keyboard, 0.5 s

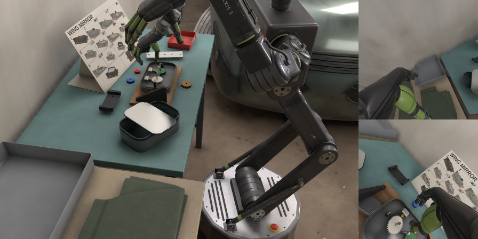R -126 845 1425, 1 100 0, -99 1 -10, 45, tips 15 16 125, 24 76 126, 6 76 125, -10 40 66, -21 39 59. L -53 438 834, 0 100 0, 100 0 9, 96, tips 15 12 123, 21 -106 124, 4 -106 125, -13 -107 122, -28 -104 102. Base. Camera 1791, 1 63 77, 100 -1 0

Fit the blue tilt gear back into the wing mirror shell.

R> a50 w16 i1 e51 x3 middle 0 -1 0
